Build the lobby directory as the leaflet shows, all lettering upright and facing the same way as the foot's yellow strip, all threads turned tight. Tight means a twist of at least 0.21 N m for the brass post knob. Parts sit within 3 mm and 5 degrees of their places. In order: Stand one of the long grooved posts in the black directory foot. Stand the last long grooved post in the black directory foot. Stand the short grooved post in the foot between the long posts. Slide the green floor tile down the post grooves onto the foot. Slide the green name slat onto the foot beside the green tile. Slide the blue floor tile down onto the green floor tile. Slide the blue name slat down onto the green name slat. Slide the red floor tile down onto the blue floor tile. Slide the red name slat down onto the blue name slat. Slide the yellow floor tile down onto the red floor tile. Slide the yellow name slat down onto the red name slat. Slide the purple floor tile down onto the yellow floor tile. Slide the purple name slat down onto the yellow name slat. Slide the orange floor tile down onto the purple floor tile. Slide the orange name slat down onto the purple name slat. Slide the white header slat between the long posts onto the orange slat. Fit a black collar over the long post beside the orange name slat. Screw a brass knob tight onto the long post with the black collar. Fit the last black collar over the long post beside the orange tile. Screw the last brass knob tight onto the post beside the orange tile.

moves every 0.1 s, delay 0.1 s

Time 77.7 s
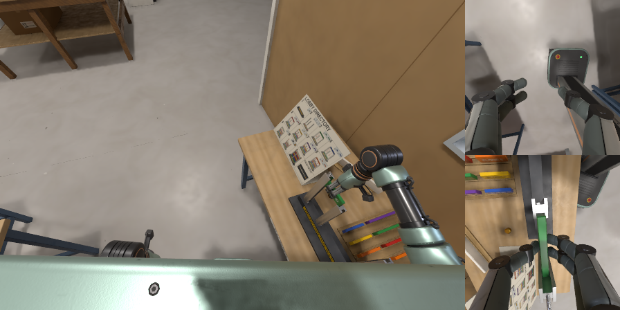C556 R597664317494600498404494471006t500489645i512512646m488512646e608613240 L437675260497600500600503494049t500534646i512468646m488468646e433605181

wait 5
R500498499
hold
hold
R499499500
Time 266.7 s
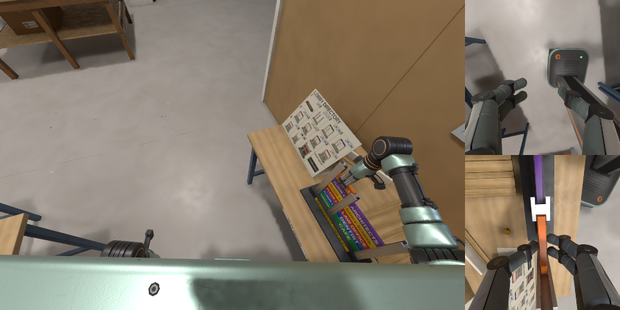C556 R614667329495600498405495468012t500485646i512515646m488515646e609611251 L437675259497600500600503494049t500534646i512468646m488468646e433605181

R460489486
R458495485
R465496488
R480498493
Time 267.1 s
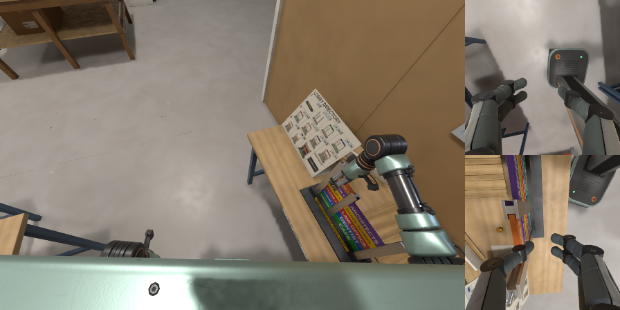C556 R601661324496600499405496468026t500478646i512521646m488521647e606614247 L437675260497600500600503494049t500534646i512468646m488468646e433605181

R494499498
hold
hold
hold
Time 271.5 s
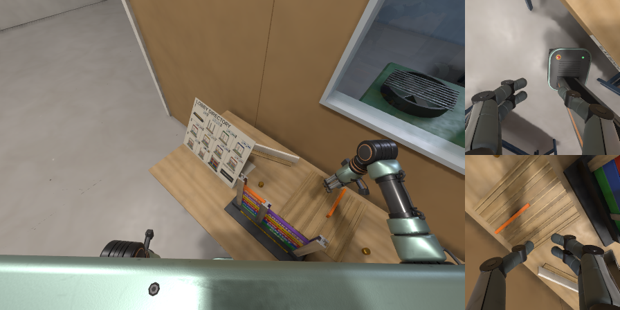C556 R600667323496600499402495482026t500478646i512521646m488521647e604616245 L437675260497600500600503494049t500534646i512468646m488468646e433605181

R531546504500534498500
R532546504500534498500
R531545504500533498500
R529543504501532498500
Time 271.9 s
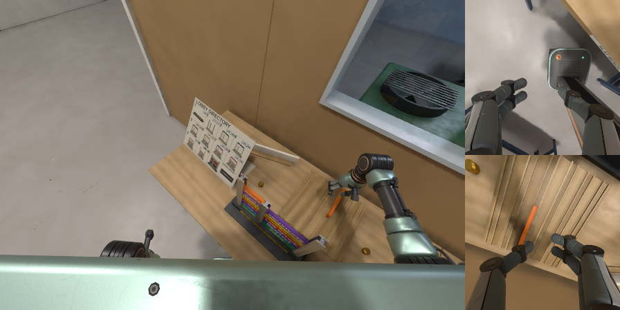C556 R614687325497600499405498531026t500478646i512521646m488521647e601616248 L437675260497600500600503494049t500534646i512468646m488468646e433605181

R524535503501526498500
R516524502500518498500
R508512501500510499500
R502503500501503499500
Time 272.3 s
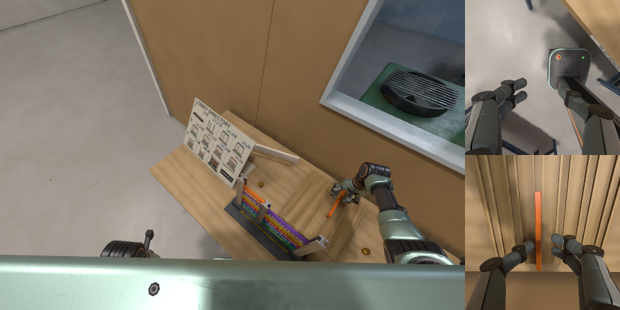C556 R624703326499600499424500565026t500478646i512521646m488521647e599616257 L437675259497600500600503494049t500534646i512468646m488468646e433605181

hold
hold
hold
R502512499500501500500t500503500i500497500m500497500
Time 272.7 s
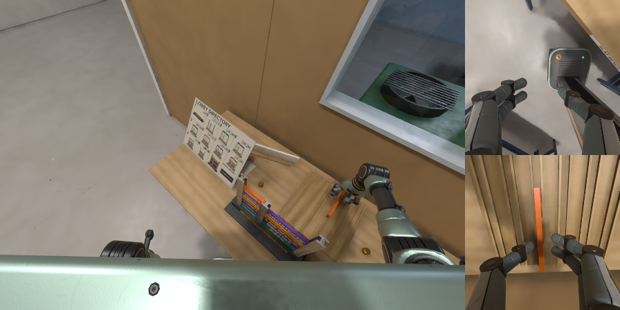C556 R625704327500600500426500567026t500478646i512521646m488521647e599616258 L437675260497600500600503494049t500534646i512468646m488468646e433605181

R504524498t500505498i500496499m500496499
R502525498t500502500i500497500m500497500
R500518500t500506498i500496499m500495499
R499510500t500499500i500501500m500501500
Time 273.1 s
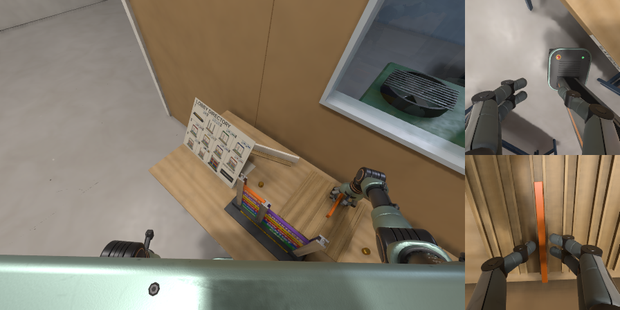C556 R626712326500600500426500568020t500481645i512519646m488519646e596615263 L437675259497600500600503494049t500534646i512468646m488468646e433605181

R499502499t500499500i500500501m500501500
hold
Rt500499501
hold
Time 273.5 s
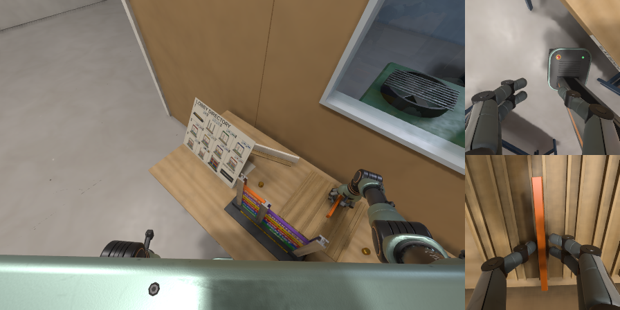C556 R626715326500600500426500568020t500481645i512518647m488518646e595614266 L437675259497600500600503494049t500534646i512468646m488468646e433605181

hold
hold
hold
R500499499
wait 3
R500499500t500505500i500494499m500496500
R499500500
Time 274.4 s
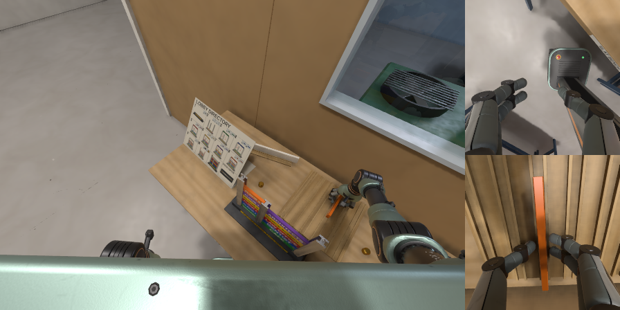C556 R626715326500600500426500568020t500481645i512518647m488519646e595614266 L437675259497600500600503494049t500534646i512468646m488468646e433605181

Rt500505500i500494500m500496500
R499499499t500505500i500495500m500496500
Rt500505500i500495500m500496500
Rt500499500i500499500m500496500
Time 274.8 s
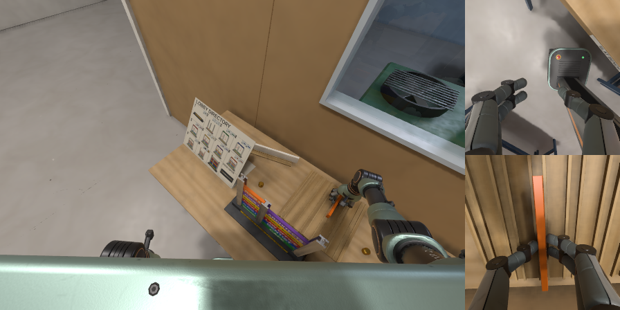C556 R626715326500600500426500568011t500485646i512513647m488514646e595614267 L437675259497600500600503494049t500534646i512468646m488468646e433605181

Rt500499499i500500499m500495500
R500497499t500507497i500495498m500497499
R500488499t500518493i500488495m500491496
R500476500500499500500t500526488i500481492m500485493
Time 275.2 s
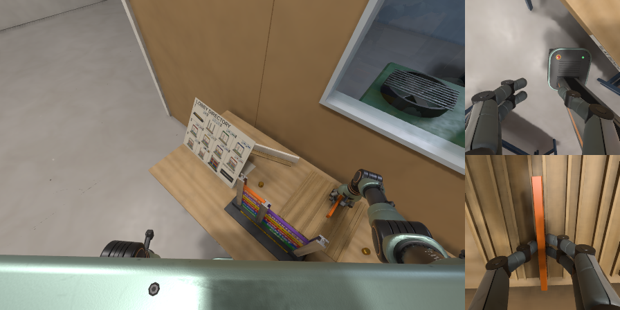C556 R626715326500600500426500568010t500484646i512512647m488512647e595614266 L437675259497600500600503494049t500534646i512468646m488468646e433605181

R499463499500495500500t500526487i500479491m500482491
R500453499500489500500t500524487i500479490m500481491
R500450499500479500500
R500449499500470500500
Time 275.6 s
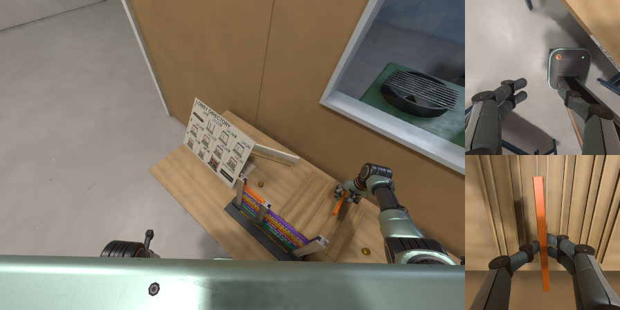C556 R626701326500600500421500561006t500489645i512512647m488512647e600615256 L437675259497600500600503494049t500534646i512468646m488468646e433605181

R500449499500467501500
R500449499500467501500
R500450499500466500500
R501450499499466500500
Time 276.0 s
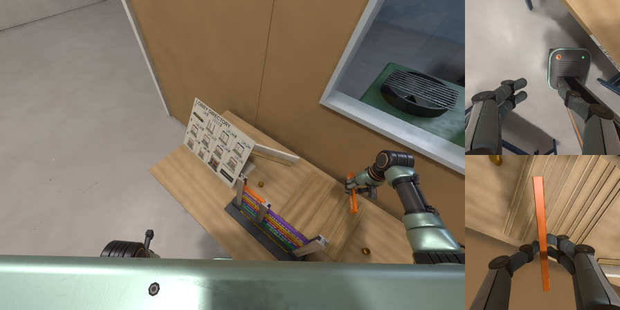C556 R627679326500600500402500519006t500489645i512512647m488512647e610610248 L437675259497600500600503494049t500534646i512468646m488468646e433605181

R501450499499468501500
R500450500500468501500
R500449500500467500500
R500450499500467500500
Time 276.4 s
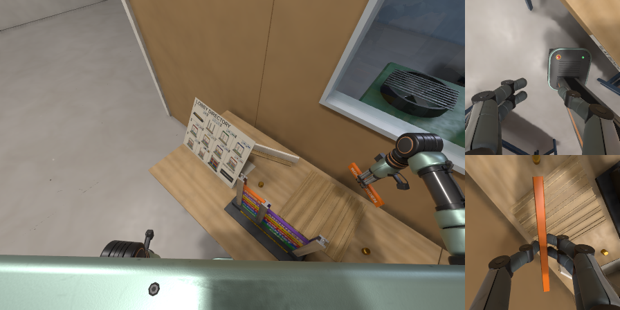C556 R627660326500600500403500474006t500489645i512512647m488512647e620600247 L437675260497600500600503494049t500534646i512468646m488468646e433605181

R500450499500467500500
R500450499500468500500
R500457498500472500500
R500465499500477500500
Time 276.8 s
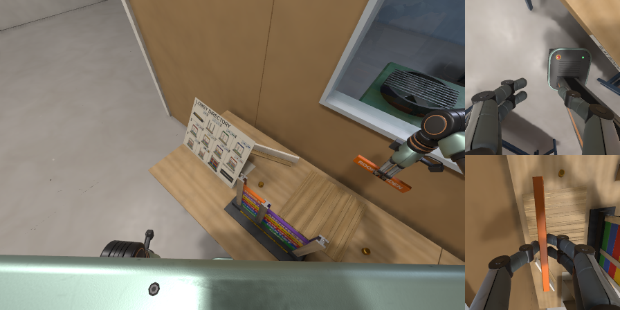C556 R627636326500600500432500427006t500489645i512512647m488512647e628588247 L437675260497600500600503494049t500534646i512468646m488468646e433605181

R499480499499488501500
hold
R499499500500500500500
Rt500522488i500478489m500481490
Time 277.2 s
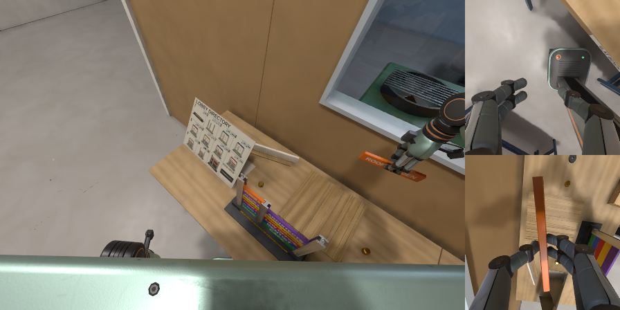C556 R628626325499600500449499414006t500489645i512512647m488512647e631583248 L437675260497600500600503494049t500534646i512468646m488468646e433605181

hold
B499505498
B496513496
B493523493
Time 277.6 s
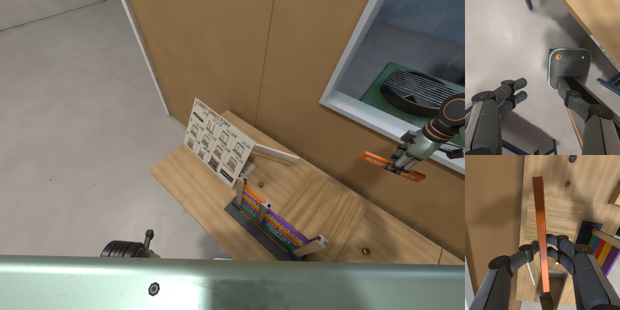C556 R627627326500600500449500414005t500489645i512511647m488512646e630583248 L436675259497600500600503494049t500534646i512468646m488468646e432605181

B491531490
B488540487
B486547486
R498498498 B485552484
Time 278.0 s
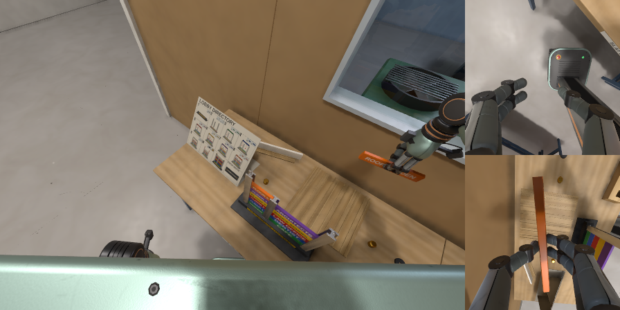C556 R627627325500600500449500414005t500489645i512511647m488512646e630583247 L436675259497600500600503494049t500534646i512468646m488468646e430605181

B484557481
B482561480
B482563480
B482564480
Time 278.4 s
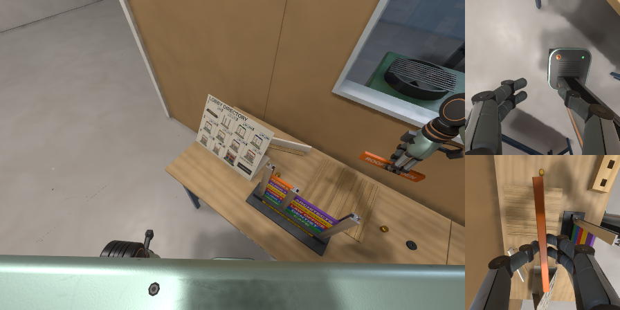C556 R627627325500600500449500414005t500489645i512511647m488512646e630583248 L436675259497600500600503494049t500534646i512468646m488468646e432605181

B481565479
B481565479
B483559481
B484556482
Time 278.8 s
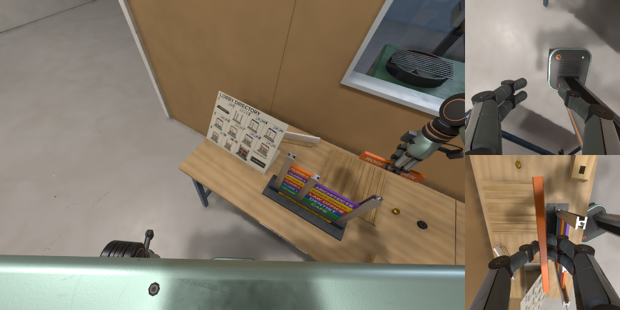C556 R628626326500600500449500414005t500489645i512511647m488512646e631583248 L437675260497600500600503494049t500534646i512468646m488468646e433605181

B485551484
B487545486
B490536489
B492528491
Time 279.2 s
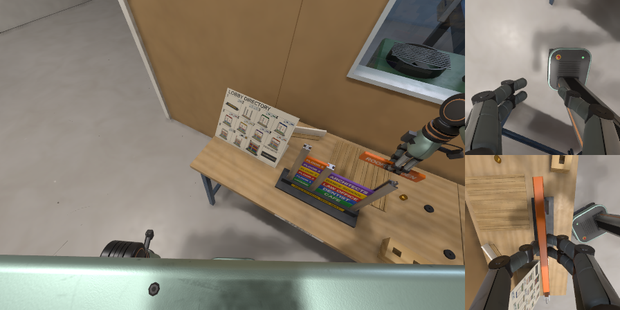C556 R628626326500600500449500414005t500489645i512511647m488512646e632583248 L437675260497600500600503494049t500534646i512468646m488468646e434605181

B494520493
B497510496
hold
hold
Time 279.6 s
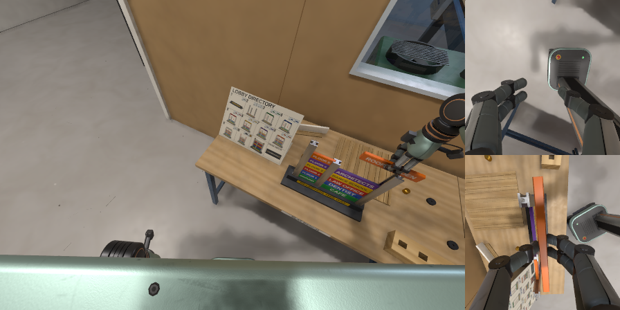C556 R628626326500600500449500414005t500489645i512511647m488512646e632583248 L438675260497600500600503494049t500534646i512468646m488468646e434605182

hold
hold
hold
hold
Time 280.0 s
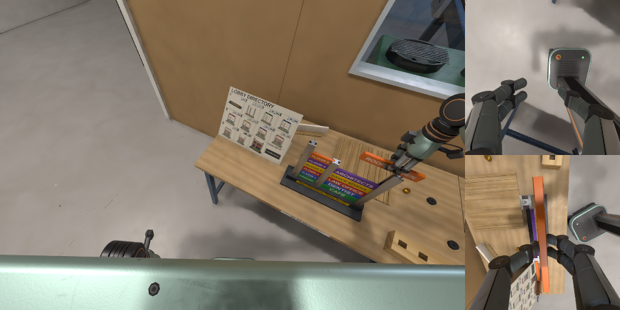C556 R627627325500600500449500414005t500489645i512511647m488512646e630583247 L436675259497600500600503494049t500534646i512468646m488468646e432605181

R498505498
R500513498500499500500
R500514498
R499510499
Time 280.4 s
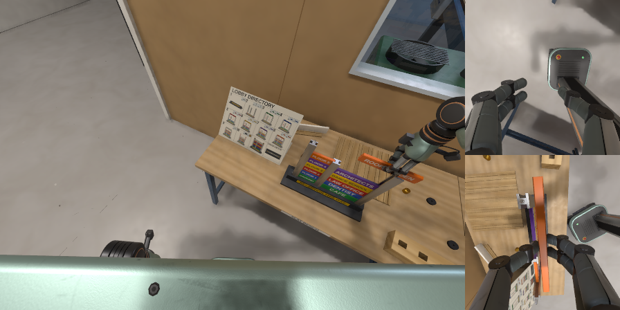C556 R628629325500600500449500414005t500489645i512511647m488512646e631584247 L437675260497600500600503494049t500534646i512468646m488468646e433605181

R498505499
hold
hold
R499498499
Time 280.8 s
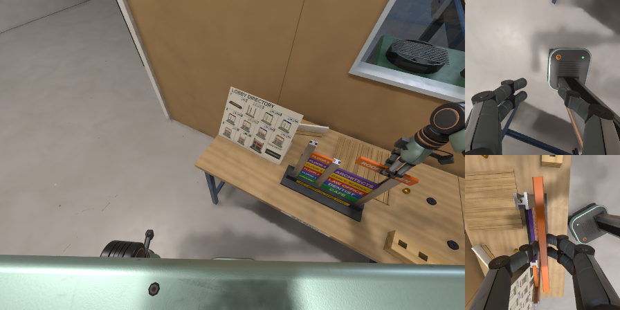C556 R628633325500600500450500414005t500489645i512511647m488512646e630586247 L437675259497600500600503494049t500534646i512468646m488468646e433605181

hold
hold
R495501513498501501500t500522489i500477488m500481490
R489504526496501502500
R490506529496501502500
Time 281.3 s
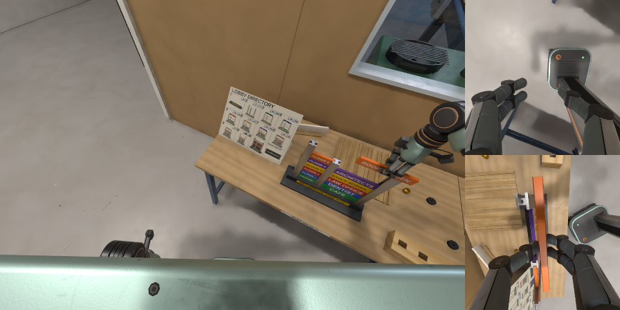C556 R627633327499600499449499414005t500489645i512511647m488512646e627589250 L437675260497600500600503494049t500534646i512468646m488468646e433605182

R498507523
R502506512499500500500
R501504502
R500503498
